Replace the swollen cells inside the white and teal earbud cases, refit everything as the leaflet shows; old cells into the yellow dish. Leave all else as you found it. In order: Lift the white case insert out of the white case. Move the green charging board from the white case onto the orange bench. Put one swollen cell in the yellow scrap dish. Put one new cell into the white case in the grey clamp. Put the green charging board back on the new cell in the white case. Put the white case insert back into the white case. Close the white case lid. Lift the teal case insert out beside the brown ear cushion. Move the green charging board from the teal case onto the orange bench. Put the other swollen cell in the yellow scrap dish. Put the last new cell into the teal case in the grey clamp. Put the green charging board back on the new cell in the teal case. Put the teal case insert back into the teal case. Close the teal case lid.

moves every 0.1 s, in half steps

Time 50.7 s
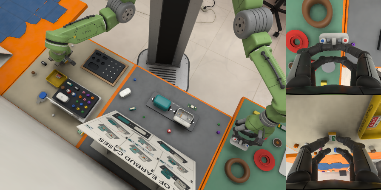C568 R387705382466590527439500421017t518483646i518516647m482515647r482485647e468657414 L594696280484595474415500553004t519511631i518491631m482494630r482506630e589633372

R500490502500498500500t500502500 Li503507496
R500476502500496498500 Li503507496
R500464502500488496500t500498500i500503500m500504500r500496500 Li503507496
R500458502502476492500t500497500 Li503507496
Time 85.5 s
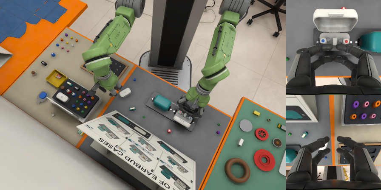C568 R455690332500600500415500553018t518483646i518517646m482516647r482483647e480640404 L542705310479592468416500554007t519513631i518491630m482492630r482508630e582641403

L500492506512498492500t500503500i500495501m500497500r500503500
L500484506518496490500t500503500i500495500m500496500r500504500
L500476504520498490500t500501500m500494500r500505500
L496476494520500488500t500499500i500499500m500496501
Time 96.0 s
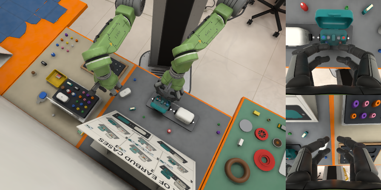C568 R455690332500600500415500553018t518483646i518517646m482516647r482483647e480638404 L518700328483595474415500553018t518517630i518483630m482483631r482516630e578636402

Lt500499500i500501500r500500501
Lr500499500
L502500502m500501500
L500508500
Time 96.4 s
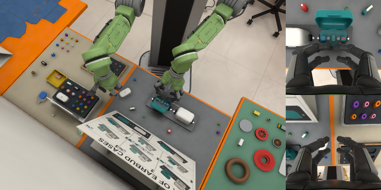C568 R455690332500600500415500553018t518483646i518517646m482516647r482483647e480638404 L518700328483595474415500553016t518516630i518484631m482484631r482516631e579636403

L498518496t500499500
L498520496i500501500m500501500r500499500
L498516496
L498510496
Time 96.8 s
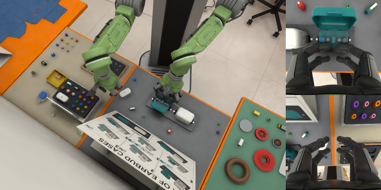C568 R455690332500600500415500553018t518483646i518517646m482516647r482483647e480638404 L517704327483595474415500553015t518515630i518485630m482485630r482515631e578637401

L498502494
L498498496
hold
hold
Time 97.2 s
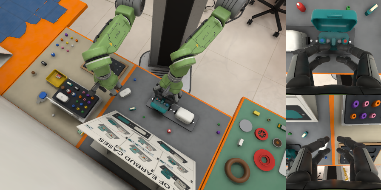C568 R455690332500600500415500553018t518483646i518517646m482516647r482483647e480638404 L517704326483595474415500553014t518515630i518485630m482485630r482515631e577637401

Lt500498500i500502500m500503500r500497500
Lt500496500i500504500m500505500r500495500
Lr500495500
Lt500496500i500504501m500505500r500495500
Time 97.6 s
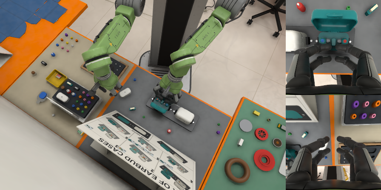C568 R455690332500600500415500553018t518483646i518517646m482516647r482483647e480638404 L517704326483595474415500553008t518512630i518488630m482489630r482511631e577637401

Lt500497501i500504501m500505500r500495500
Lt500497501i500504501m500505500r500495500
L500500500500500498500t500501500i500501500m500501500r500499500
Lt500496496i500508495m500506495r500493495
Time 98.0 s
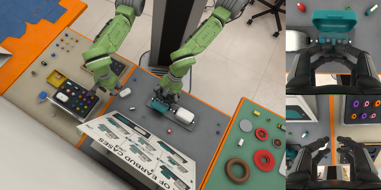C568 R455690332500600500415500553018t518483646i518517646m482516647r482483647e480638404 L517704326483595473415500553004t518510631i518490631m482493631r482507631e577637400

Lt500491493i500515490m500513490r500487490
Lt500487491i500519486m500518487r500482487
Lm500517488
Lt500486491i500520486m500517489
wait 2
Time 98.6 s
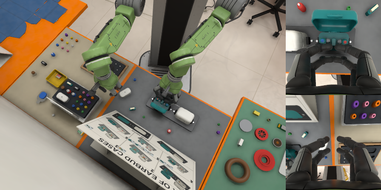C568 R455690332500600500415500553018t518483646i518517646m482516647r482483647e480638404 L517704326484595473415501552004t518510631i518490631m482495629r482505629e577637400

L500496502
L500490502
L500486500
L500484500
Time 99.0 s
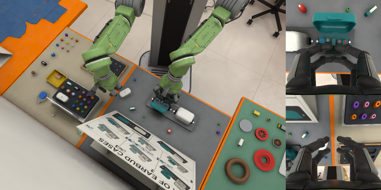C568 R455690332500600500415500553018t518483646i518517646m482516647r482483647e480638404 L516702325484595474415500553004t518510631i518490631m482495629r482505629e577637400

L502486502
L502490504t501490493i500516489m500512493r500488492
L502492502t501494496i500511494m500507497r500493497
Li500511493r500493496
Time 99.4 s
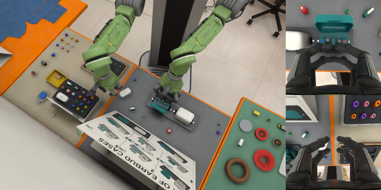C568 R455690332500600500415500553018t518483646i518517646m482516647r482483647e480638404 L517701325484595474415501553004t518510631i518490631m482495629r482506630e577636400

hold
Lm500507496
hold
hold
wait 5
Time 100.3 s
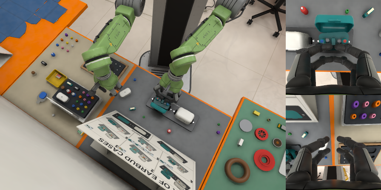C568 R455690332500600500415500553018t518483646i518517646m482516647r482483647e480638404 L517701325484595474415500553004t519510631i518490631m482495629r482506630e577636400

hold
hold
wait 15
L502486506500500502500
L504470510t500495497i501509494m500505497r500494497
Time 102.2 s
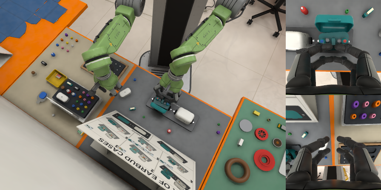C568 R455690332500600500415500553018t518483646i518517646m482516647r482483647e480638404 L517700326484595474415500553004t519510631i518490631m482495629r482506630e577636401

L506456508t500496497r500495497
L506450504i501508495m500504498
L508448496t500495497i501509494m500505497
R504498500 L516452486t500496498i501507496m500504498r500496498
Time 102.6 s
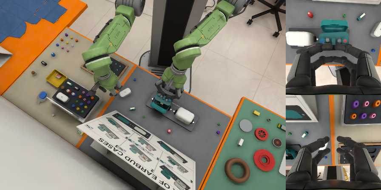C568 R455690332500600500415500553018t518483646i518517646m482516647r482483647e480638404 L518690326483595473415500553004t519510631i518490631m482494629r482506630e578633402

R518492500 L531466465i501507496
R538484499 L547480449i501507496m500503498
R564474496 L555490441i501506496
R588468496 L559498439i501506496
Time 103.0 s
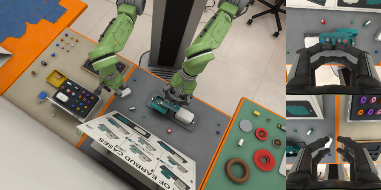C568 R463687331500600500415500553018t518483646i518517646m482516647r482483647e482638405 L526685316483595474415499553004t519510631i518490631m482494630r482506630e577631398

R602470496 L558500437i501507496m500504498
R608480495 L556498437t500496497i501508495m500505497r500495497
R608492493 L556498437t500495496i501509494m500506496r500494496
R608500493 L556498437t500494496i501510494m500507496r500493496
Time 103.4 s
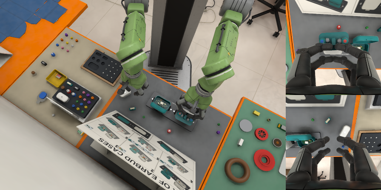C568 R485683330499600500415499553018t518483646i518517646m482516647r482483647e486637405 L539685302483595474415499553004t519510631i518490631m482494629r482506630e577631390

R606516493 L556498437i501511493m500508496r500492495
R604530494 L556500437t500493496i501512493m500509495r500491495
R596544494 L555506439i501512493
R586552496 L555512439i501512493
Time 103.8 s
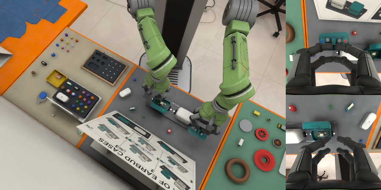C568 R505687328499600500415499553018t518483646i518517646m482516647r482483647e490640402 L549685289483595474415499553004t519510631i518490631m482494629r482506630e578630379

R564544496498498498500 L553522441i501512492
R542530499 L551528441
R522516501 L551532445
R506504502 L547532449
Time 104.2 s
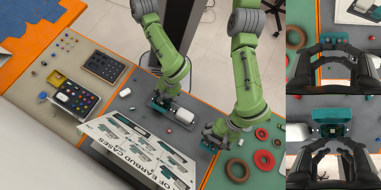C568 R517696327499600500415499552018t518483646i518517646m482516647r482483647e493643400 L562692274483595475415499553004t519510631i518490631m482494629r482505630e580629367

L537526459i501512493
L527518471i501512493
L514508486i501512492
Li501512492
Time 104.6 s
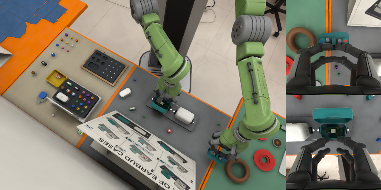C568 R517696327500600500415500552018t518483646i518517646m482516647r482483647e493643400 L568696267483595474415499553004t519510631i518490631m482494629r482505630e582628360

Lt500494496i501510493m500507496r500493496
Lt500496497i501507495m500504498r500496497
Lt500497498i501506496m500503499r500497498
Li502506496
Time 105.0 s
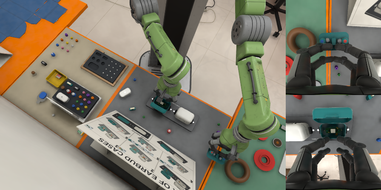C568 R517696327500600500415500552018t518483646i518517646m482516647r482483647e493643400 L568696267483595474415500553004t519511631i518490631m482494629r482506630e582628361

L498500502i502506496
R498500502 Li502506496
L498498504i502506496
Li502506496
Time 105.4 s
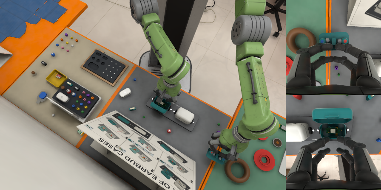C568 R517696327500600500415500552018t518483646i518517646m482516647r482483647e493643400 L568696267483595474415500553004t519511631i518490631m482494630r482506630e582628361

Li502506496
Li502506496
R498504498 Li502506496
R494512492500502500500 Li502506496
R492520488 Li502506496
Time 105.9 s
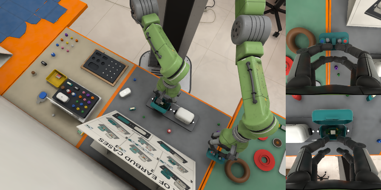C568 R517697326500600500415500552018t518483646i518517646m482516647r482483647e493644399 L568696267483595474415500553004t519511631i518490631m482494630r482506630e582628361

R492522490 Li502506496
R494522496 Li502506496
R496520500 Li502506496
R498514502 Li502506496
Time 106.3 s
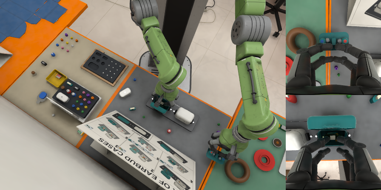C568 R515703325500600500415500553018t518483646i518517646m482516647r482483647e493645398 L568696267483595474415500553004t519511631i518490631m482494630r482506630e582628361

R500504502 Li502506496
Li502506496
Ri500501501 Li502506496
Rt500504501i500497501m500495500r500505500 Li502506496
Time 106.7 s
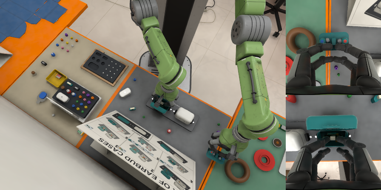C568 R516703325500600500415500553016t518484646i518516646m482516647r482483647e493645398 L568696267483595474415500553004t519511631i518490631m482494630r482506630e582628361

Li502506496
Rt500505500i500496500m500494500r500505500 Li502506496
Rt500501500i500498500m500494500r500505500 Li502506496
Ri500500499m500494500r500505500 L498498502i502506496
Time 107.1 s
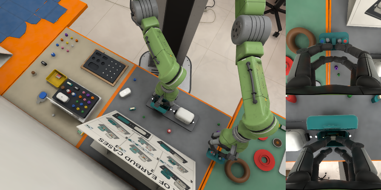C568 R516703324500600500415500553011t518487647i518513647m482509647r482490647e493645399 L568696267483595474415500553004t519511631i518490631m482494630r482506630e582628361

Rm500494500r500505500 Li502506496
Rr500506500 Li502506496
Rt500508497i500490497m500492496r500508496 Li502506496
Li502506496
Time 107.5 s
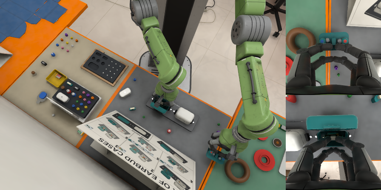C568 R516703325500600500415500553008t518488647i518512646m482506647r482494647e493645399 L568696267483595474415500553004t519511631i518490631m482494630r482506630e582628361

Rt500508497m500492495r500507495 Li502506496
R498498502 Li502506496
Rr500507497 Li502506496
R498498502m500493497 Li502506496
Li502506496
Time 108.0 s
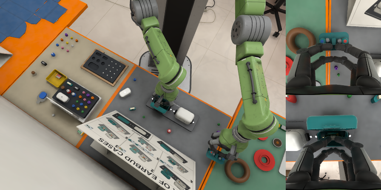C568 R516703325500600500415500553005t518489647i518510646m482505646r482493646e493645399 L568696267483595474415500553004t519511631i518490631m482494630r482506630e582628361

Li502506496
R500500502 Li503506496
Rt500503499i500493497m500491496r500509496 Li503506496
Rt500504499i500492497m500489496r500510496 Li503506496
Rt500505498i500491496m500488495r500512495 Li503506496
Rt500506497i500489495m500487494r500513494 Li503506496
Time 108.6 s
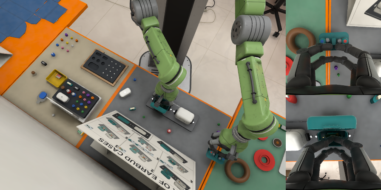C568 R515702324500600500415500553000t518493645i518508645m482504646r482494646e493645398 L568696267483595474415500553004t519511631i518490631m482494630r482506630e582628361

Rt500507497i500488495m500486493r500514494 Li503506496
Ri500487494m500485492r500515493 Li503506496
Rt500509496i500485493m500484491r500517492 Li503506496
Ri500484492m500482490r500518491 Li503506496
Rt500510495i500483492m500481490r500519490 Li503506496
Rt500511494i500482491m500480489r500520489 Li503506496
Rt500512494i500481490m500479488r500521488 Li503506496
Rt500513493i500479489m500478487r500522487 Li503506496
Rt500514493i500478488m500477486r500523487 Li503506496
Rt500514492i500477487m500476485r500524486 Li503506496
R498500502t500515491i500476486m500475484r500525485 Li503506496
R498498502t500516491i500475485m500474483r500526484 Li503506496
R498492502t500517491i500474485m500473483r500527484 Li503506496
R498484502t500518490i500473484m500472482r500528482 Li503506496
R498474502t500519489i500472483m500471481r500529481 Li503506496
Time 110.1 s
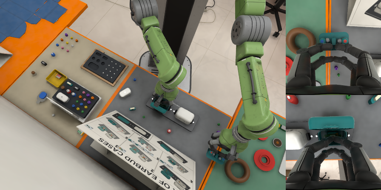C568 R515700324500600500415500553000t518493645i518508645m482504645r482494645e493645399 L568696267483595474415500553004t519511631i518490631m482494630r482506630e582628361

R506470512t500520489i500471482m500470480r500530481 Li503506496
R517466526t500521488i500470481m500469479r500531480 Li503506496
R527474537502500500500i500469480m500468478r500532479 Li503506496
R533490543 Li503506496
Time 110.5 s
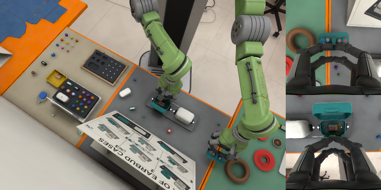C568 R519694330500600500415500553000t518493645i518508645m482504645r482494645e493643401 L568696267483595474415500553004t519511631i518490631m482494630r482506630e582628361

R531516541 Li503506496
R527544535 Li503506496
R521554530 Li503506496
R512542520 Li503506496
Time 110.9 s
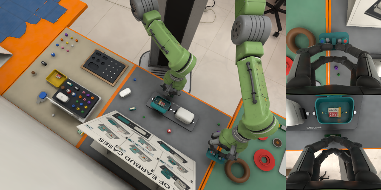C568 R525703337500600501415499553000t518493645i518508645m482504645r482494645e493646406 L568696267483595474415500553004t519511631i518490631m482494630r482506630e582628361

R506530512 Li503506496
R502522506 Li503506496
R500514504t500519489i500472482m500471481r500529481 Li503506496
Rt500507495i500486492m500487492r500514492 Li503506496
